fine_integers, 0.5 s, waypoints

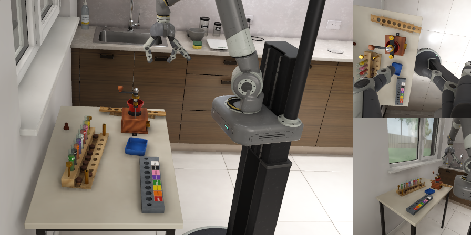R 266 -445 378, -3 0 -100, -99 15 3, 67, tips 0 -54 176, 30 123 159, 0 36 178, -30 123 159. Base. Camera 887 1380 1059, -33 -83 -45, -94 33 9
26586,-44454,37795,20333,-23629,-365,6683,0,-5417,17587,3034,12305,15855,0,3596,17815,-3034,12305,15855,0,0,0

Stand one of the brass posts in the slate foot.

33856,-43446,37529,26692,-15730,-348,3391,0,-3243,17597,3034,12493,15722,0,2359,17818,-3034,12493,15722,12,0,1
